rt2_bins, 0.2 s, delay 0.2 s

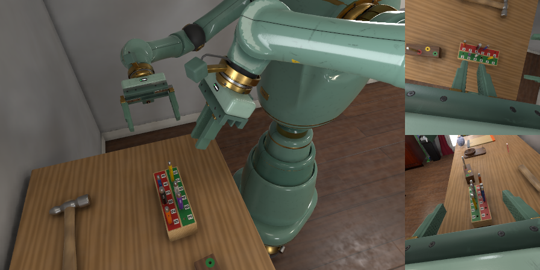R 534 150 199, -4 92 -39, 100 5 0, 105. L 460 319 276, 49 1 -87, 3 -100 0, 19. Camera 540 654 620, -17 -69 -70, -96 28 -4

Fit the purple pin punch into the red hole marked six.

0 128 129 111 128 128 128 12 128 129 111 128 128 128 212
